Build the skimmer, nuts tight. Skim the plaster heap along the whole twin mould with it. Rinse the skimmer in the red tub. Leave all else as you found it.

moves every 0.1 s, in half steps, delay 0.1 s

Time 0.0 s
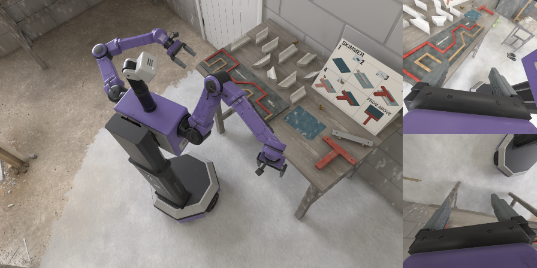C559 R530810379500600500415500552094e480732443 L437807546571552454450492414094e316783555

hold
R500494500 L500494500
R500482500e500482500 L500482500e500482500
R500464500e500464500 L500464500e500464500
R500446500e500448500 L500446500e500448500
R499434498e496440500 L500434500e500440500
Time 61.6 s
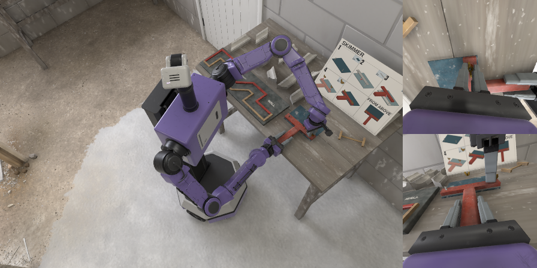C559 R561847439578517560561500421037e458829348 L588845438500600501403500476013e551752503

L498500496500638500500
L496500497501604502500
hold
hold
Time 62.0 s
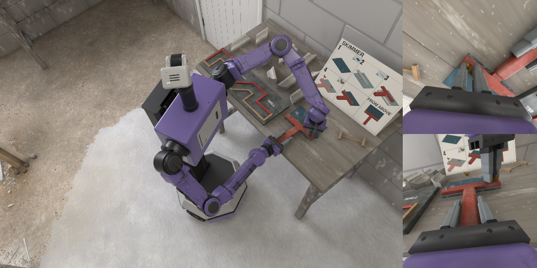C559 R561847439579517559560500420038e457830348 L588845438501600500410501544018e551752503

hold
hold
hold
L496500497498508501527
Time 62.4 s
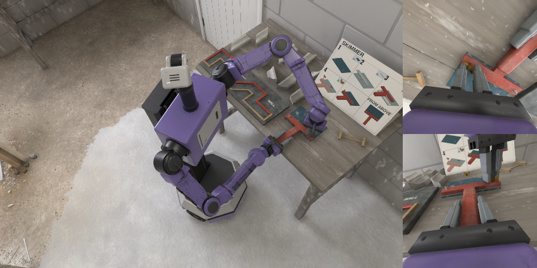C559 R560847439579517559560500420038e457830348 L589845438500600501416500554019e551752503

hold
hold
L499500498500506500500
L500500500500496500500
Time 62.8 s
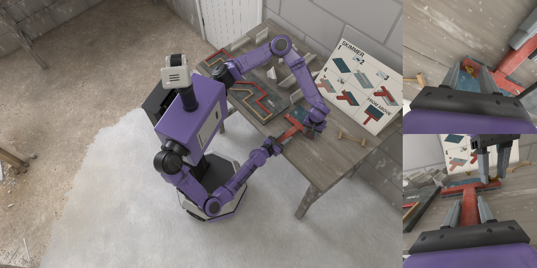C559 R560847440577517562563500422038e459828347 L588845438500600500417500556046e551752503

L500498500500462500500
L500498500500420500500e499494494
L500500500500388500500
L500500500500372500500
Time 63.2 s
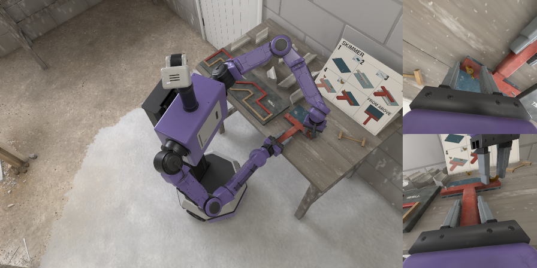C559 R560847440577517562563500422037e459828347 L588845438500600500409500542046e551752503

L500500500500368500500
L500500500500366500500
L500500500500366500500
L499500498500364500500
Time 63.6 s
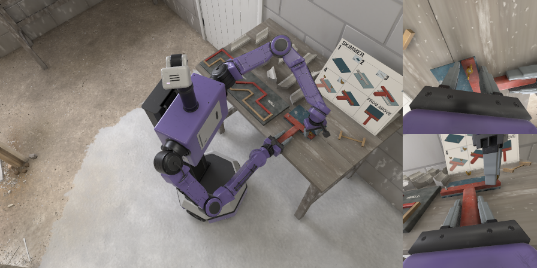C559 R560847440577517562563500422037e459828347 L588845438500600500404500474046e551751503

L497500499500364500500
L498500501500372500500
L500498500500406500500
L500498500
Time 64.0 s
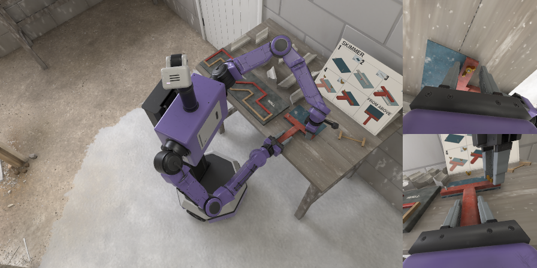C559 R560847440577517562563500422037e459828347 L588845438500600500446500416046e551752503

L500498500500476500500
hold
L500500500
hold
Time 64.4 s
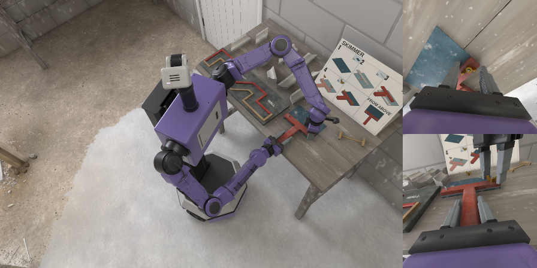C559 R560847440577517562563500422037e459828347 L588845438500600500467500406046e551752503

L500496500
L500476500
L500456500500498500497
L504446507500490500500
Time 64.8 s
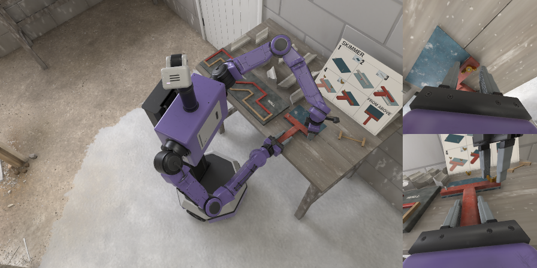C559 R560847440577517562563500422037e459828347 L588843438500600500467500405046e551751503

L509448518500478500500
L513462527500466500500
L519472533500456500500
L520482537500450500500
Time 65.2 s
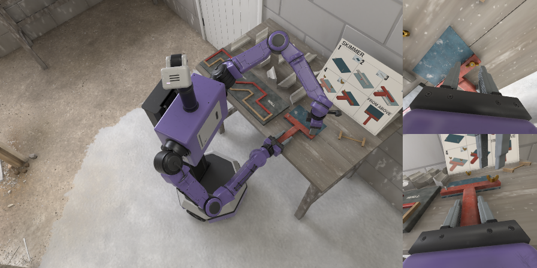C559 R560847440577517562563500422037e459828347 L589835440500600500479500402043e549748506

L521486539500448500500
L519488540500448500500
L521490539500450500500
L519492540502450499500
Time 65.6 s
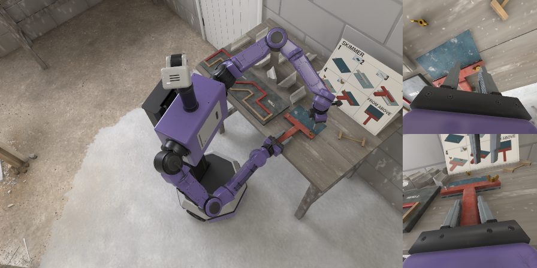C559 R560847440577517562563500422037e459828347 L593833446500600500507500400043e547748510

L519494540502448499500
L521494539500448500500
L521494539500448500500
L521496539500450500500
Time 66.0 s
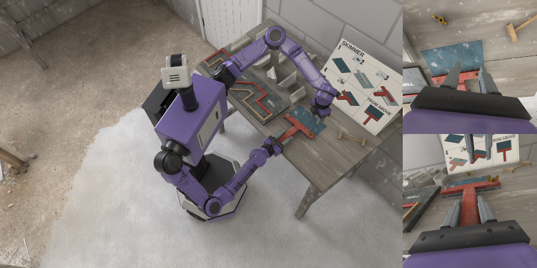C559 R560847440577517562563500422037e459828347 L596832453500600500534500406043e546749514

L521498539500450500500
L519500540500448500500
L519500540500448500500
L521502539500448500500
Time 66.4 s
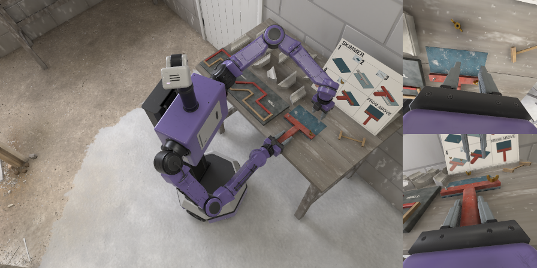C559 R560847440577517562563500422037e459828347 L599832459500600500559500419043e545750517

L521502539500450500500e495500509
L521504539501450502500e495500509
L521504539500450500500
L521504539500448500500
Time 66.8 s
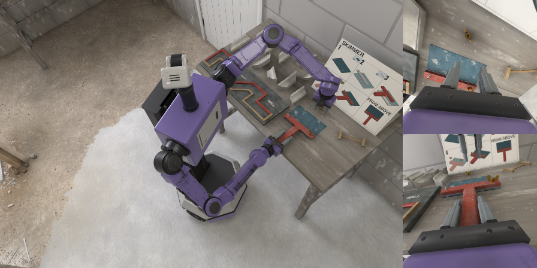C559 R560847440577517562563500422037e459828347 L603832465500600500579500439043e544750519

L520506541500448500500
L520506541500448500500
L519506540500448500500
L520506537502448499500
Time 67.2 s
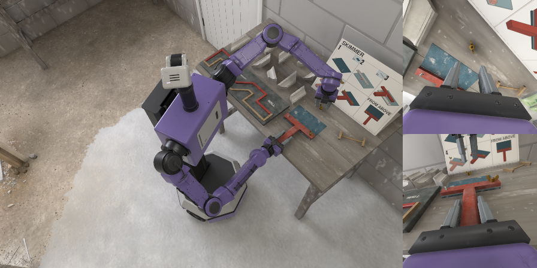C559 R560847440577517562563500422037e459828347 L606833471500600500593500463043e543751521

L520506537502450499500
L517506534500456500500
L514504529500464500500
L509502518500476500500
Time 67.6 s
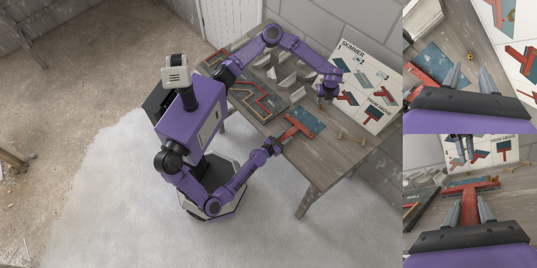C559 R560847440577517562563500422037e459828347 L609834477500600500599500489043e543753522

L504502509
hold
hold
hold
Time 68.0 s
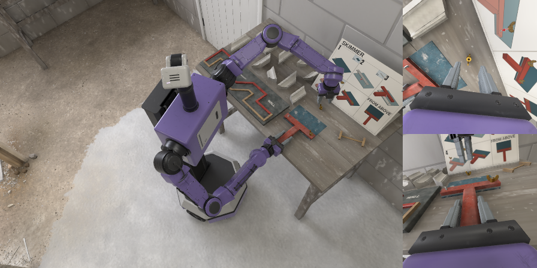C559 R560847440577517562563500422037e459828347 L610834479500600500600500497043e543753523

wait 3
L496512502
L495528503500498500500
L493548504
L496560502
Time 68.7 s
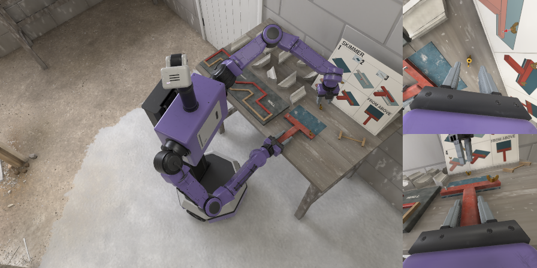C559 R560847440577517562563500422037e459828347 L609837479500600500600500497043e543754523

L496560502
L498552501
L500542500500500500500
L500532500
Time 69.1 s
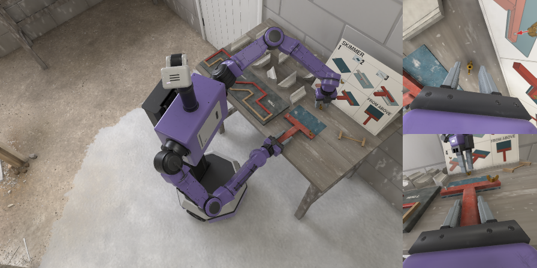C559 R560847440577517562563500422037e459828347 L609846479500600500600500498043e544757522

L500520500
hold
hold
hold
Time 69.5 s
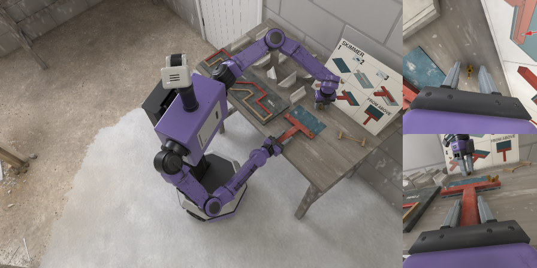C559 R560847440577517562563500422037e459828347 L609849479500600500600500498043e545758521

L499500498500500500460
L499500498500500500460
L499500498500500500460
hold
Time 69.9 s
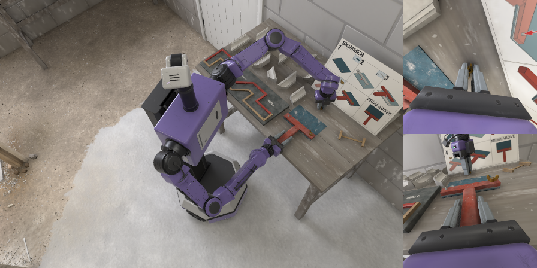C559 R560847440577517562563500422037e459828347 L609849479500600500600500498014e545758521

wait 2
L500478500
L498454501
L496420500
L488398497500498500500
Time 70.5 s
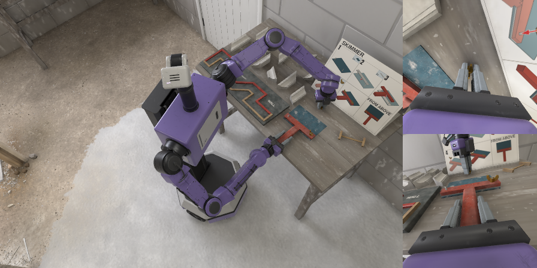C559 R560847440577517562563500422037e459828347 L609847479500600500600500498014e545758521

L456408488500486500500
L421434479501472502500
L391464469501460502500
L376482465501456502500
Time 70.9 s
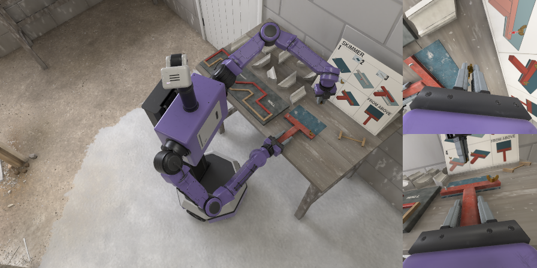C559 R560847440577517562563500422037e459828347 L604833478501600500600499504014e540753527

L368494462501454502500
L365500461499454503500
L367504460499454503500e466568550
L376508465498458501500e471578541
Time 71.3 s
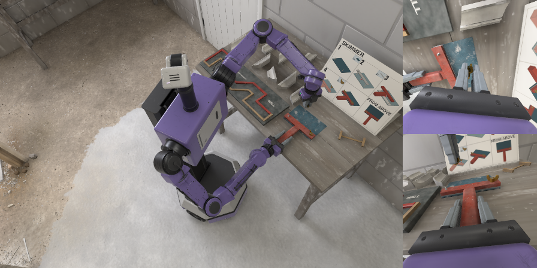C559 R560847440577517562563500422037e459828347 L584831472501600500596499528014e533757536

L399508471500464500500e479568530
L426506481500474500500e485548519
L454504489e493528508
hold
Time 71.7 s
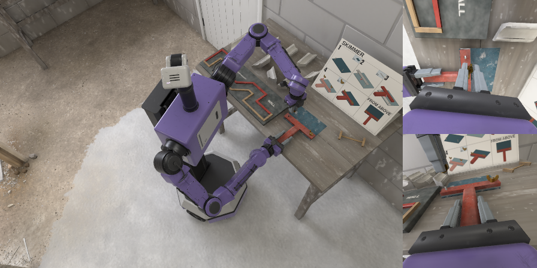C559 R560847440577517562563500422037e459828347 L568832467500600500589499546014e529768542

hold
L497500499500498500500
hold
hold
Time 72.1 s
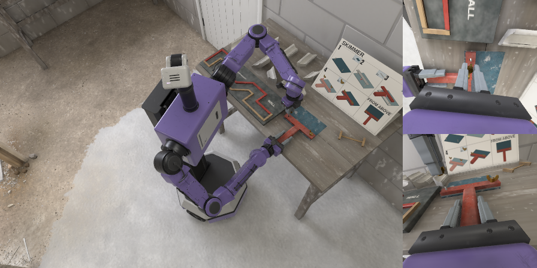C559 R560847440577517562563500422037e459828347 L565832467500600500587500549014e529770542

hold
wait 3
L501514502500488500500
L500530504500480500500
L500542504500476500500
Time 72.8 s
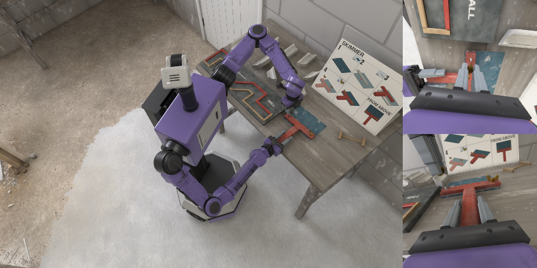C559 R560847440577517562563500422037e459828347 L565833467500600500586500550014e529770542

L500544504500482500500
L501538502
L500532500
L500526500
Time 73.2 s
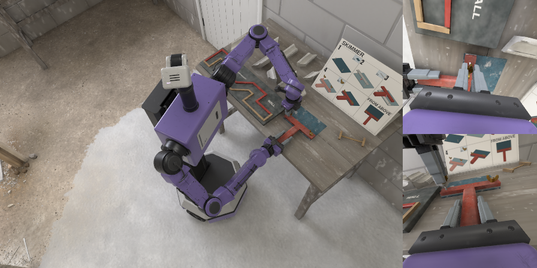C559 R560847440577517562563500422037e459828347 L565839468500600500580500559014e529770542

L498522501
L500516500
hold
hold
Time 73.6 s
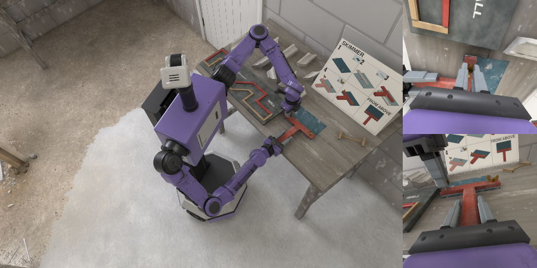C559 R560847440577517562563500422037e459828347 L565842468501600500580499560014e529770541

hold
hold
L499500498500546500500
L499500498500592500500
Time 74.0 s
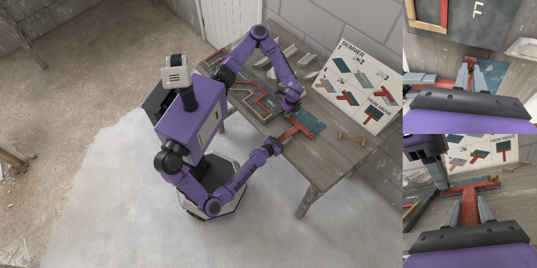C559 R561847440577517562563500422037e459828347 L565844468500600500580500560014e530770541

L499500498500630500500
L499500498500644500500
L499500498500650500500
L499500498500654500500
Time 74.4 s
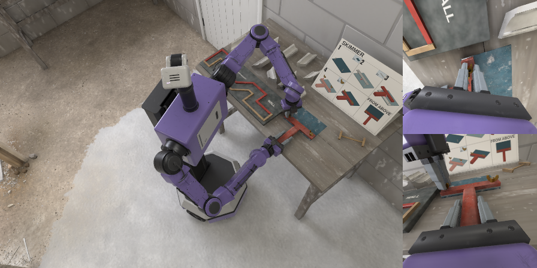C559 R560847440577517562563500422037e459828347 L565844468500600500600500508014e530769541

L499500498500654500500
L497500499500648500500
L497500499500608500500
L497500499500564500500
